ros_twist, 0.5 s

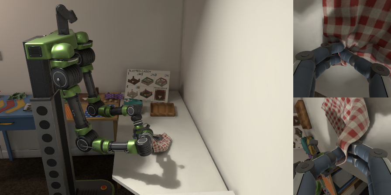R 505 -182 127, 14 75 -64, -12 -63 -77, 0, tips 0 -3 141, 12 5 144, -12 5 144. L 440 -57 14, -6 10 -99, 47 -87 -12, 0, tips 0 5 141, 12 -6 143, -12 -8 144. Base. Camera 427 -1431 914, 5 92 -38, 100 -5 0

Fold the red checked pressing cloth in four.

right_twist: {linear: {x: 0.000, y: -0.012, z: 0.023}, angular: {x: 0.00, y: 0.00, z: -0.02}}
right_gripper: {position: 0.000}
right_thumb: {thumb_x: 0.000, thumb_y: 0.000, thumb_z: 0.000}
right_index: {index_x: 0.000, index_y: 0.000, index_z: 0.000}
right_middle: {middle_x: 0.000, middle_y: 0.000, middle_z: 0.000}
left_twist: {linear: {x: 0.006, y: 0.031, z: 0.072}, angular: {x: -0.12, y: -0.06, z: 0.00}}
left_gripper: {position: 0.000}
left_thumb: {thumb_x: 0.000, thumb_y: 0.000, thumb_z: 0.000}
left_index: {index_x: 0.000, index_y: 0.000, index_z: 0.000}
left_middle: {middle_x: 0.000, middle_y: 0.000, middle_z: 0.000}
cmd_vel: {linear: {x: 0.000, y: 0.000}, angular: {z: 0.000}}
